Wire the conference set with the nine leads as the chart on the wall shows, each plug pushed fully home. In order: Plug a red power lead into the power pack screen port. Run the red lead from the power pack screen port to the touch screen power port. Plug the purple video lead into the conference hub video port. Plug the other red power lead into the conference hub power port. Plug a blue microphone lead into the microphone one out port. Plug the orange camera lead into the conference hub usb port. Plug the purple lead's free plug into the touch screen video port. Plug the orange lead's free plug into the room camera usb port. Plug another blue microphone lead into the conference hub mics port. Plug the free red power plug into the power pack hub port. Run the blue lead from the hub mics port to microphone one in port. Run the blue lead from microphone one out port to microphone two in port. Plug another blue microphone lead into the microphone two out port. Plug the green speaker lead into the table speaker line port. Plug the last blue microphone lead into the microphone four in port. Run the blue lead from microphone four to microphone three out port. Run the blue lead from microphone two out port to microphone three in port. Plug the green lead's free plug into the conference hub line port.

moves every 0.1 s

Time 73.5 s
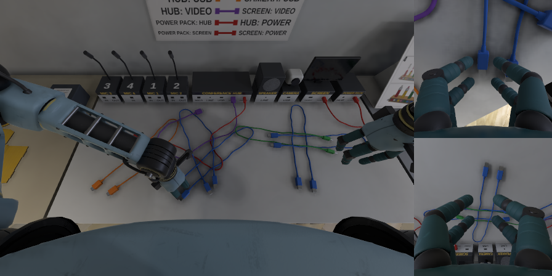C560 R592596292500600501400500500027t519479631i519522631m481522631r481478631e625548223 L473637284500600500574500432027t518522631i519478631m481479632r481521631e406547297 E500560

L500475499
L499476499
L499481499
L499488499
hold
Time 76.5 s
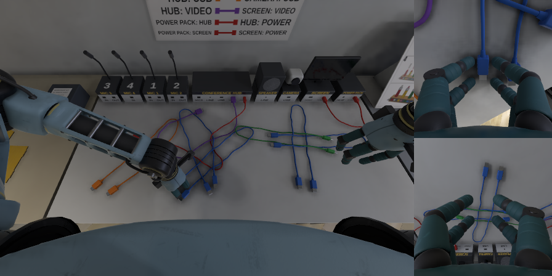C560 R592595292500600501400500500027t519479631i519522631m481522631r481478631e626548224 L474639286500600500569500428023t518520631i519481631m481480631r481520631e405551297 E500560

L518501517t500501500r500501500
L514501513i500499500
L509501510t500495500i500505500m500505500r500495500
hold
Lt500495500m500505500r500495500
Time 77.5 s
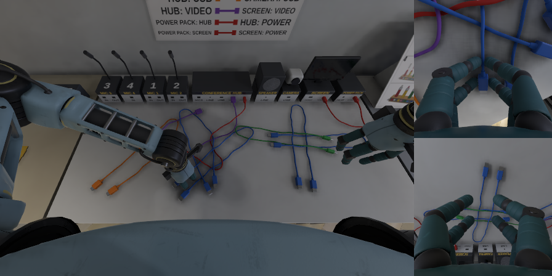C560 R592595292500600501400500500027t519479631i519522631m481522631r481478631e625548224 L479639291500600500569500428002t518509631i519490631m481485631r481516631e410551300 E500560

Lt500495500i500505500
Lt500494500i500506500r500501500
Lt500495499i500504499
Lt500485492i500521489m500521491r500481492
L499502500t500473483i500538473m500538477r500463478
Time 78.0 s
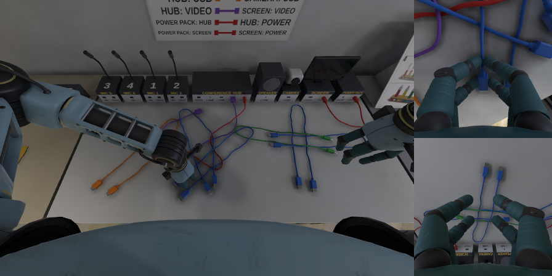C560 R592595292500600501400500500027t519479631i519522631m481522631r481478631e625548224 L479639291501600500569500428001t518508632i519491632m481487631r481514630e410551300 E500560

Lt500465474i500547457m500545463r500455464
hold
L499500499t500466474
L499497500r500457465
L499492500
L499486499
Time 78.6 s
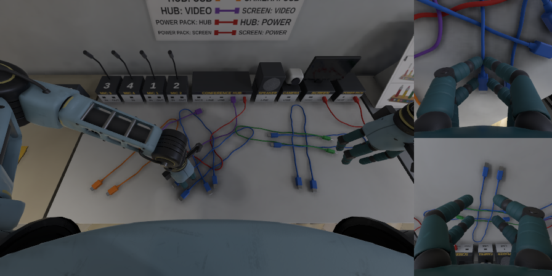C560 R592595292500600501400500500027t519479631i519522631m481522631r481478631e625548223 L479638291500600500569500428000t518507632i519492631m481488631r481513630e410551299 E500560

L499480498
L499477499
L499479499
L499484499
L500490499
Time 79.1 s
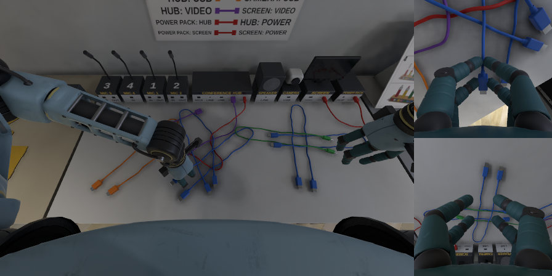C560 R592595292500600501400500500027t519479631i519522631m481522631r481478631e625548223 L479630291500600500569500428000t518507632i519492631m481488631r481513630e408546298 E500560

hold
hold
hold
L504499500500493500500
L509499499500485500500
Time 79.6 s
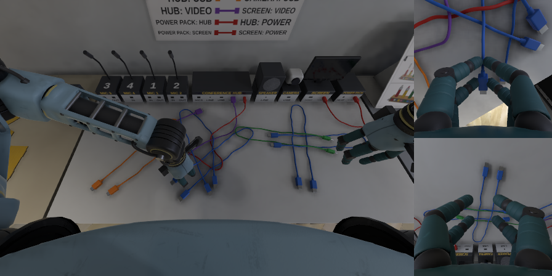C560 R592595292500600501400500500027t519479631i519522631m481522631r481478631e625548223 L479628291500600500570500429000t518507632i519492631m481488631r481513630e409546298 E500560

L517499499500475500500e518502509
Re500501501 L523498499500467500500
L529498499500459500500
L533498498500453499500e531510511
L535498498500450499500
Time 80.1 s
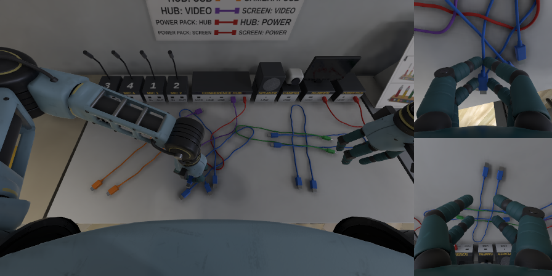C560 R592595292500600501400500500027t519479631i519522631m481522631r481478631e625548223 L488628290499600500594500465000t518507632i519492631m481488631r481513630e418549303 E500560

L535500498500449499500
L535502498500449500500
L534504498501450500500
L534507498501450500500
L534509499501449499500
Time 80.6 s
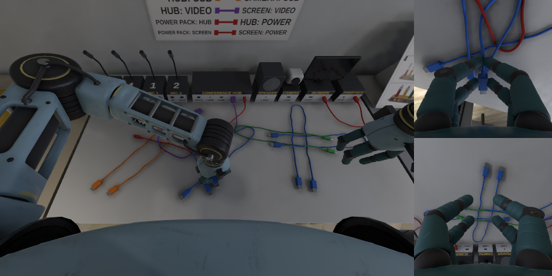C560 R592595292500600501400500500027t519479631i519522631m481522631r481478631e625548223 L505629290499600500589501546000t518507632i519492631m481488631r481513630e433554306 E500560

L533512499501449499500
L530515498501451499500
L526517498501461499500
L522517498500472499500
L517514499500485499500
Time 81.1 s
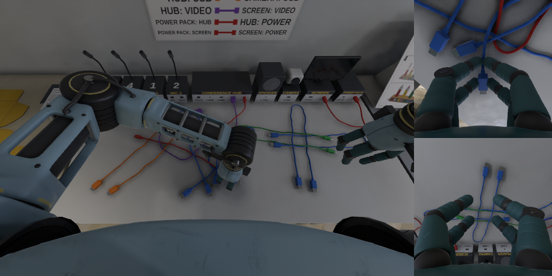C560 R592595292500600501400500500027t519479631i519522631m481522631r481478631e625548223 L518636290500600500543500590000t518507632i519492631m481488631r481513630e445562305 E500560

L511511499
L506506499
hold
hold
hold
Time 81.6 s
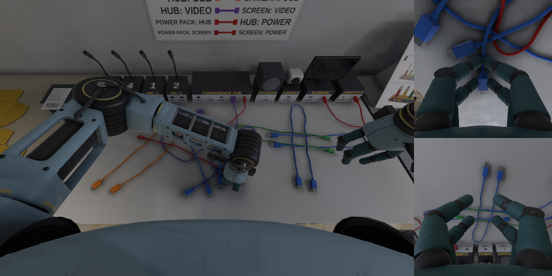C560 R592595292500600501400500500027t519479631i519522631m481522631r481478631e625548223 L521638290500600500538500592000t518507632i519492631m481488631r481513630e448564304 E500560

L499500499t501467475i500545459m500543464
Lt501477484i500534474m500534477r500467478
Lt501500496i500507493m500509494r500491495
L499500499500499500500t501516499i500485499m500489500r500511500
Lt501519500i500481500m500486500r500514501
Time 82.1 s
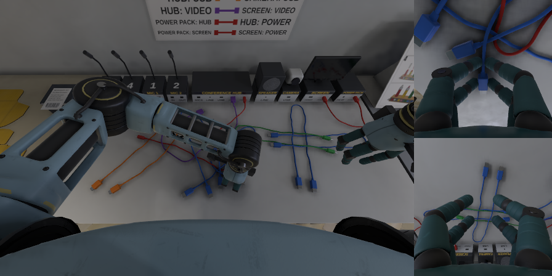C560 R592595292500600501400500500027t519479631i519522631m481522631r481478631e625548223 L521638290500600500538500593005t518512629i519491629m481485630r481515630e448564304 E500560

Lt500518501i500479501m500485501r500515501
Lt500507501i500490501m500492501r500507501
Lt500500501i500497501m500498501
Lt500498500r500499500
Li500501500m500501500
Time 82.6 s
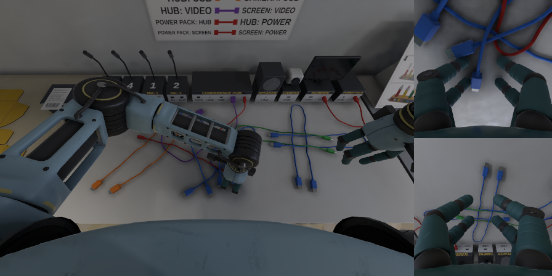C560 R592595292500600501400500500027t519479631i519522631m481522631r481478631e625548223 L521639290500600500537500593038t519527631i519473631m481473631r481527631e448564304 E500560

Li500501500
hold
L499499500
hold
hold
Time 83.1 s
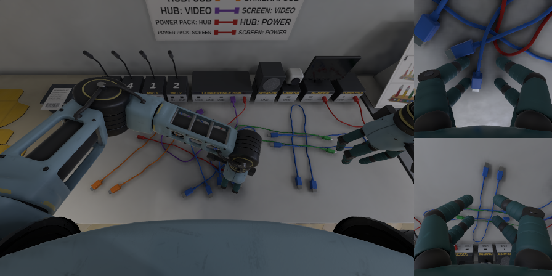C560 R592595292500600501400500500027t519479631i519522631m481522631r481478631e625548223 L521638290500600500537500593036t519526631i519474631m481474631r481526631e448564304 E500560

L499499499
L499498499
L499492499
L499486499
L499478499
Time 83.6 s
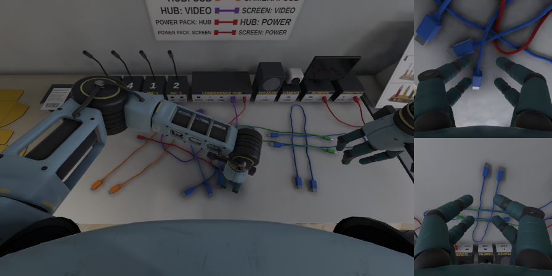C560 R592595292500600501400500500027t519479631i519522631m481522631r481478631e625548223 L521636290500600500537500593036t519526631i519474631m481474631r481526631e448563304 E500560

L500474499t500496500i500505500m500505500r500496500
L500475499
L499479499t500499500i500501500m500502500r500499500
L499487499t500494498i500510497m500511497r500489497
Lt500500501i500501500m500501500r500499500
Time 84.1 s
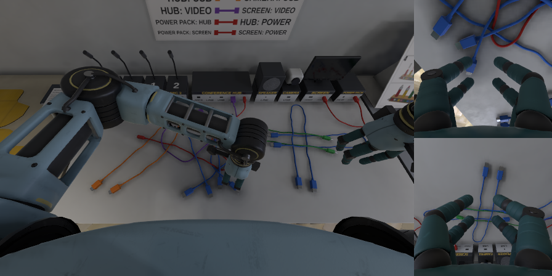C560 R592595292500600501400500500027t519479631i519522631m481522631r481478631e625548223 L521627290500600500537500593027t519522630i519479631m481479631r481522630e447559305 E500560

Lt500495499i500509498m500509498r500492498
Lt500501501i500497501m500496501r500503501
hold
L499498499501502500500
L497487498501509500500r500502501
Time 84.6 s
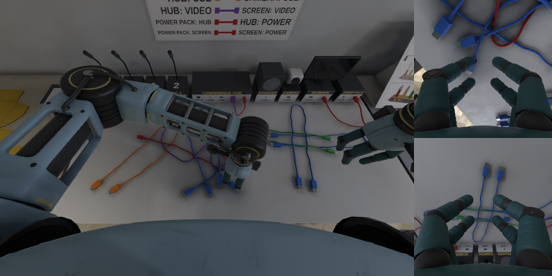C560 R592595292500600501400500500027t519479631i519522631m481522631r481478631e625548223 L521626290500600500538500593025t519521631i519480631m481479631r481521630e447559305 E500560

L493475498501518500500t500501500
L476468496500529500500
L458472494500537500500
L446493492500543500500
L445515491500543500500
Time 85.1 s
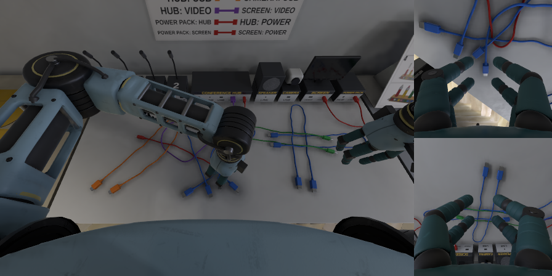C560 R592595292500600501400500500027t519479631i519522631m481522631r481478631e625548223 L512617289501600501568499574027t519522631i519479631m481478631r481522631e435552306 E500560

L456528492499532501500
L470529494499518501500
L485520497e489503498
Le498501499
hold
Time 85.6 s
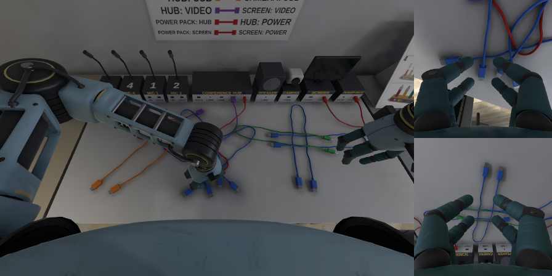C560 R592595292500600501400500500027t519479631i519522631m481522631r481478631e625548223 L498627287501600500589499545027t519522631i519479631m481478631r481522631e425554304 E500560

hold
L498500499
hold
L499501499500501500500
L501510497501504500500
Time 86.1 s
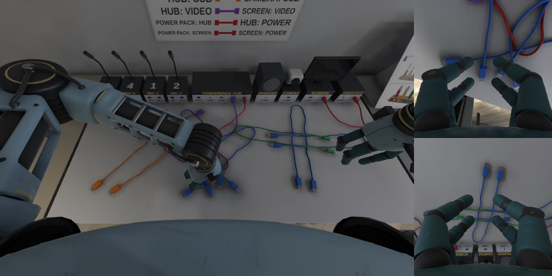C560 R592595292500600501400500500027t519479631i519522631m481522631r481478631e625548223 L498627287500600500589500545027t519522631i519479631m481478631r481522631e425555304 E500560

L502521496501508500500
L502529496500508500500
L501529497500506500500
L500523498500504500500
L499514498t500495500i500504500m500505500r500495500
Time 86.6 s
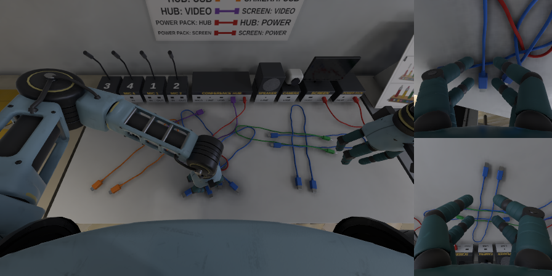C560 R592595292500600501400500500027t519479631i519522631m481522631r481478631e625548223 L499638285500600500593500537027t519522631i519479631m481478631r481522631e428560304 E500560

L499506499
L499502499t500495500i500504500m500505500r500495500
Lt500495500i500504500m500505500r500495500
Lt500495500i500504500m500505500r500495500
Lt500495500i500504500m500505500r500495500
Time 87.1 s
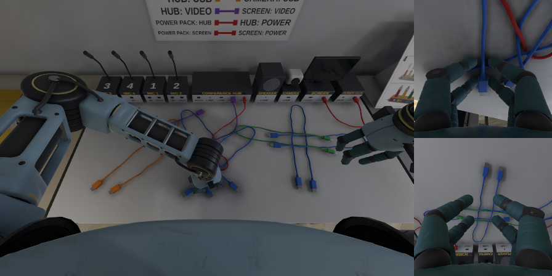C560 R592595292500600501400500500027t519479631i519522631m481522631r481478631e625548223 L499639285500600500593500536013t519514631i519485631m481485631r481515631e428561304 E500560

Lt500495500i500504500m500499500r500500499
Lt500495500i500504501m500499500r500500499
Lt500495500i500504501
Lt500495500i500505500
Lt500495500i500506500r500501500
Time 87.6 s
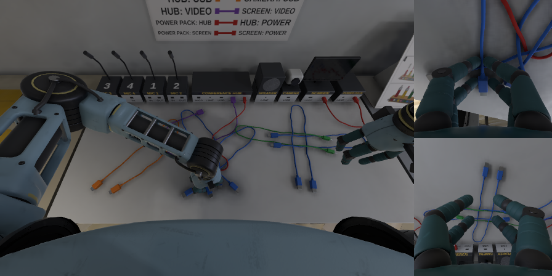C560 R592595292500600501400500500027t519479631i519522631m481522631r481478631e625548223 L498639286500600500593500536002t519507632i519489632m481484631r481516631e428561304 E500560

Lt500494499i500507499
Lt500497498i500504498m500503499r500499500
Lt500484491i500523487m500522490r500479491
Lt500473482i500539472m500538476r500463477
Lt500465474i500547458m500545463r500455464
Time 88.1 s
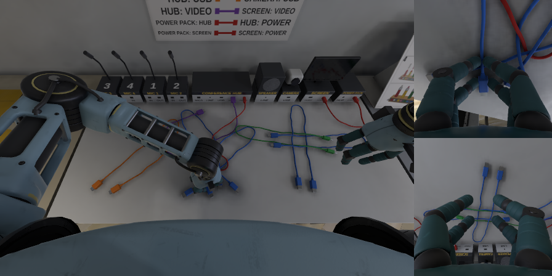C560 R592595292500600501400500500027t519479631i519522631m481522631r481478631e625548223 L499639286500600500593500536001t519507632i519490632m481488630r481514630e428561304 E500560

hold
L499499499
L499497499m500543464r500457465
L499491499
L499485499
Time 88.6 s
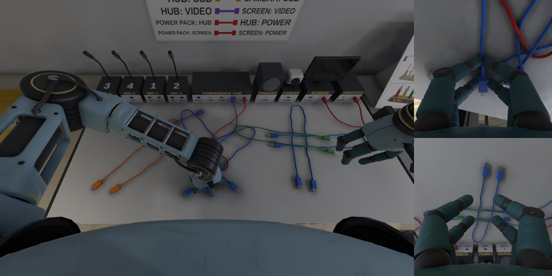C560 R592595292500600501400500500027t519479631i519522631m481522631r481478631e625548223 L499638285500600500593500536000t519507632i519491631m481488630r481513630e428560304 E500560

L499480499
L499477499
L499479499
L500483500
hold
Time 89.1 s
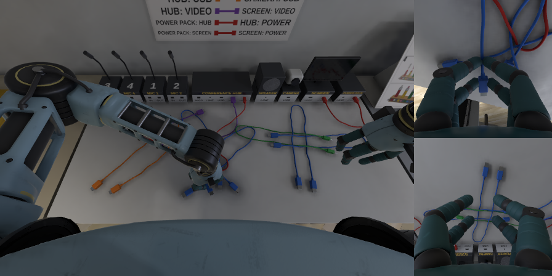C560 R592595292500600501400500500027t519479631i519522631m481522631r481478631e625548223 L498630285500600500593500536000t519507632i519491631m481488630r481513630e427556304 E500560

L499496499
L499499499
hold
hold
L499491500500493500500
L497483503500485500500
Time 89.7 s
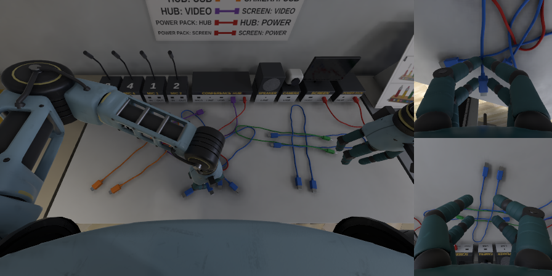C560 R592595292500600501400500500027t519479631i519522631m481522631r481478631e625548223 L498627286500600500592500540000t519507632i519491631m481488630r481513630e427556304 E500560

L491475512500473500500
L483473522500465500500
L474479533500457500500
L467487542500452500500e463490488
Re500501501 L463495547500449500500
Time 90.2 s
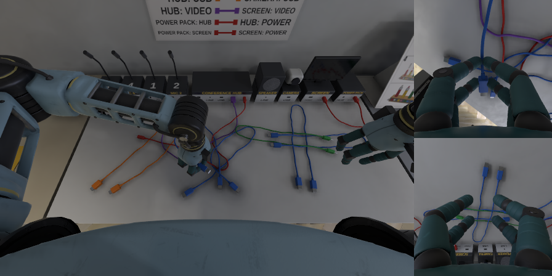C560 R592595292500600501400500500027t519479631i519522631m481522631r481478631e625548223 L490618298500600500555500584000t519507632i519491631m481488630r481513630e416551302 E500560

L461499548500448500500
L459501548500448500500
L458503547500448501500
L458503547501448501500
L458504546501448501500
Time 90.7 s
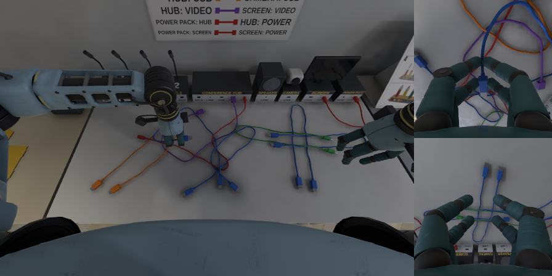C560 R592595292500600501400500500027t519479631i519522631m481522631r481478631e626548223 L472619319500600500480500598000t518507632i519491631m481488630r481513630e402551295 E500560

L458505546501449501500
L458506547501449500500i500545459
L461508548501448500500
L464511549501448500500
L468515551501448501500
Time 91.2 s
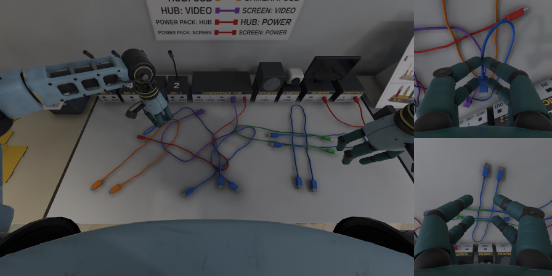C560 R592595292500600501400500500027t519479631i519522631m481522631r481478631e626548223 L456623340500600499417501555000t518507632i519491631m481488630r481513630e398553291 E500560

L472519551501449501500
L478521548501454501500
L484521542501462500500
L490518533501476500500
L494514523
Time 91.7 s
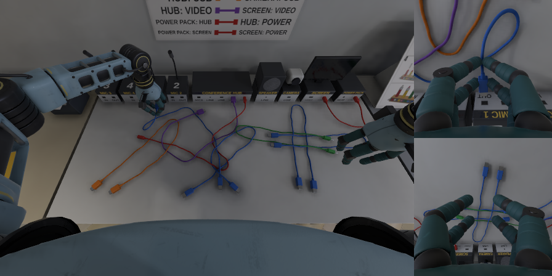C560 R592595292500600501400500500027t519479631i519522631m481522631r481478631e626548223 L448631359500600499400500501000t518506632i519491631m481488630r481513630e406558296 E500560

L497508513
hold
hold
hold
L500499500501500500500
hold
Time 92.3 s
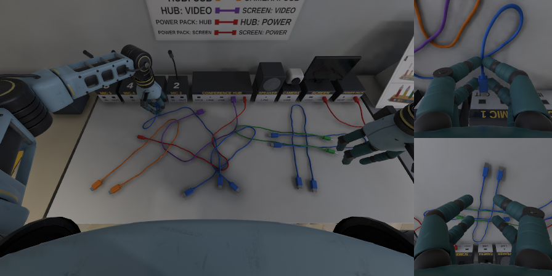C560 R592595292500600501400500500027t519479631i519522631m481522631r481478631e626548223 L447633361500600500400500500000t518506632i519491631m481488630r481513630e409559298 E500560

L500500501502501500500
L501500503503503500500
L501500504504504500500
L500500505504503500500
L499500505
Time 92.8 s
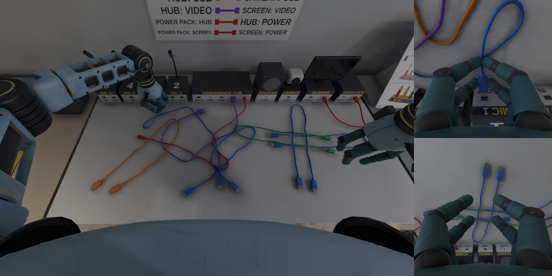C560 R592595292500600501400500500027t519479631i519522631m481522631r481478631e626548223 L448633363500600504400500503000t518506632i519491631m481488630r481513630e409559297 E500560

L499500505501501500500
L500500505
L500499506
L500499506
L499499506
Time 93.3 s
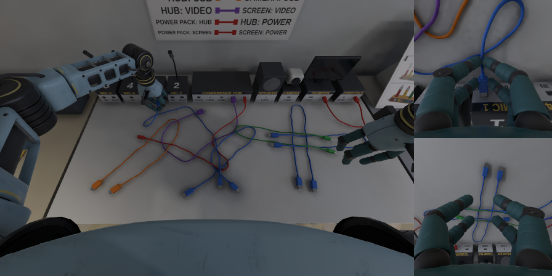C560 R592595292500600501400500500027t519479631i519522631m481522631r481478631e626548223 L447633366500600504400500504000t518506632i519491631m481488630r481513630e411559299 E500560

L500500506
L500500508
L500500508
L500499509
L500500510
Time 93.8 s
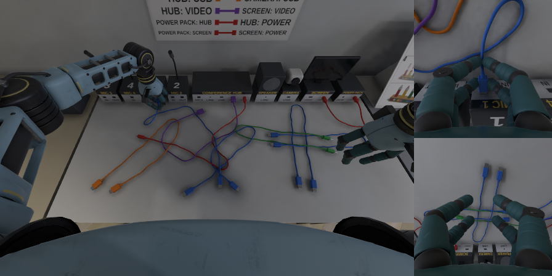C560 R592595292500600501400500500027t519479631i519522631m481522631r481478631e626548224 L447633368500600504400499504000t518506631i519491631m481488630r481513630e414560301 E500560

L500500511
hold
hold
hold
hold
Lt501467475i500545460m500543465r500457466
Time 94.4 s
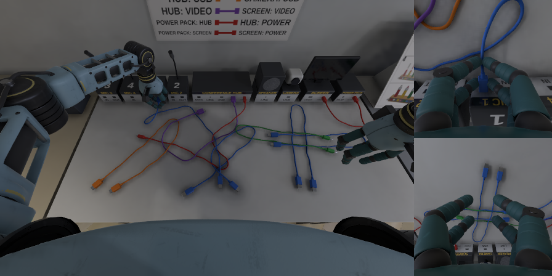C560 R592595293500600501400500500027t519479631i519522631m481522631r481478631e626548225 L447633370500600504400499504000t518506631i519491631m481488630r481513630e415560302 E500560

L500501505t500476484i500536474m500534477r500466478
Lt500497495i500511493m500512494r500488494
Lt500513499i500490499m500493500r500506500
Lt501515500i500487500m500490501r500508501
L500499503t500514501i500484501m500489501r500509501
L500491498498500500500t500506501i500492501m500494501r500506501
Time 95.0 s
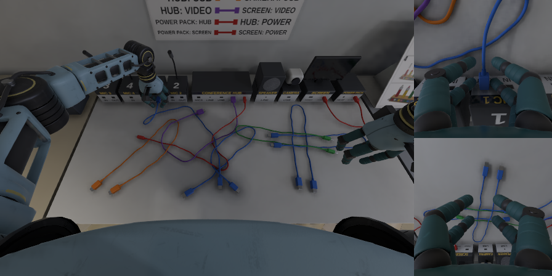C560 R592595292500600501400500500027t519479631i519522631m481522631r481478631e626548223 L448633370500600504400500504025t519521631i519480631m481480631r481520631e416560300 E500560

L499481493497500500500t500501500i500498500m500498500r500502500
L499472487t500499500
L500466480498501500500i500501500m500501500r500499500e481481494
L504465470499507500500
L509468460499515500500
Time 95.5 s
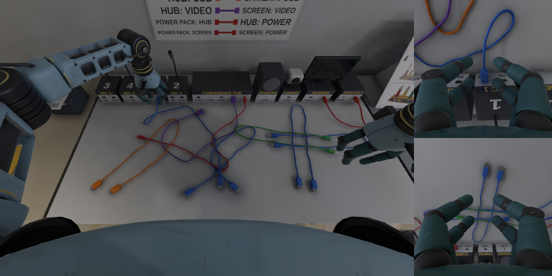C560 R592595292500600501400500500027t519479631i519522631m481522631r481478631e625548223 L448622364500600502400500506028t518522631i519478631m481478631r481522631e409554298 E500560

L519476454499528500500
L527484452499539500500
L534491453499547500500
L538496454498549500500
L540499455498550500500
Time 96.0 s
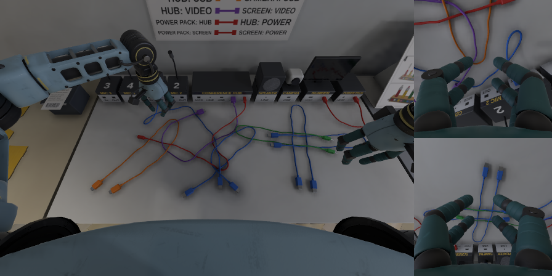C560 R592595292500600501400500500027t519479631i519522631m481522631r481478631e626548223 L460615345500600502418499557028t518522631i519478631m481479631r481522631e402551294 E500560

L540500455498550500500
L540500455499551499500e511498507
L540500455499551499500
L540499455499550499500
L540499456499550500500
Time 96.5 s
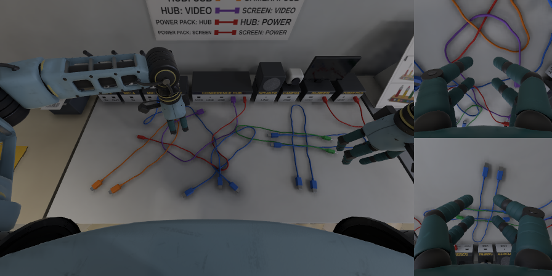C560 R592595292500600501400500500027t519479631i519522631m481522631r481478631e626548223 L477615326501600501479499598028t518522631i519478631m481479631r481522631e406550297 E500560

L540500456499550500500
L540500456499550500500
L540500456500550499500
L539500457500548499500
L536500459500543499500
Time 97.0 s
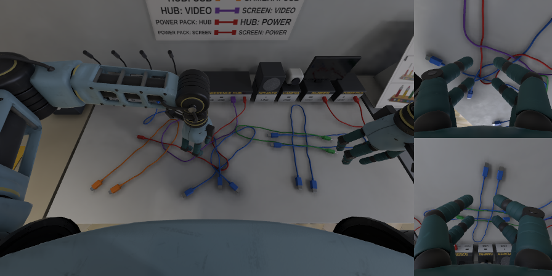C560 R592595292500600501400500500027t519479631i519522631m481522631r481478631e625548223 L495615308500600500552500586028t518522631i519478631m481479631r481522631e419551303 E500560

L532500464499535500500
L525499471499522499500
L518499479499511499500
L510499488500503499500
L504500494
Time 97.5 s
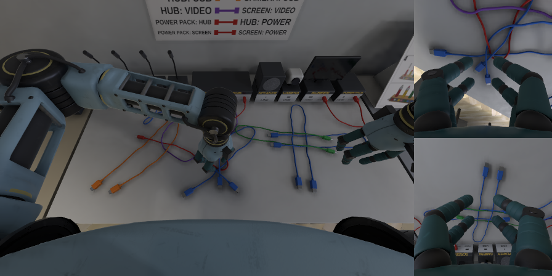C560 R592595292500600501400500500027t519479631i519522631m481522631r481478631e625548223 L505615296500600499577500564028t518522631i519478631m481479631r481522631e429551305 E500560

hold
hold
hold
B498496504
B494485517
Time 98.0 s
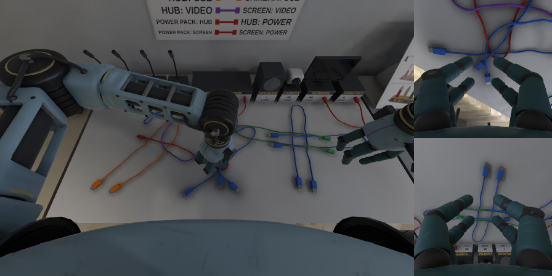C560 R592595292500600501400500500027t519479631i519522631m481522631r481478631e626548223 L506615296501600499576500564028t518522631i519478631m481479631r481522631e430551306 E500560

B488471533
B483459546
B481454551
B482456549
B486465539
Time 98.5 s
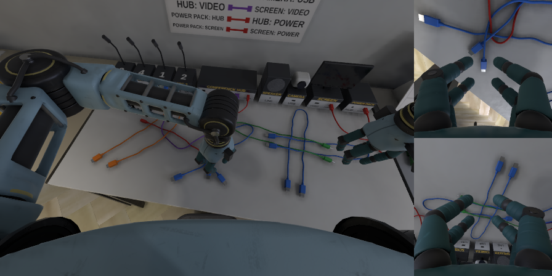C560 R592595292500600501400500500027t519479631i519522631m481522631r481478631e624548224 L505615296500600500576500564028t518522631i519478631m481479631r481522631e429551306 E500560

B492479523
hold
hold
hold
hold
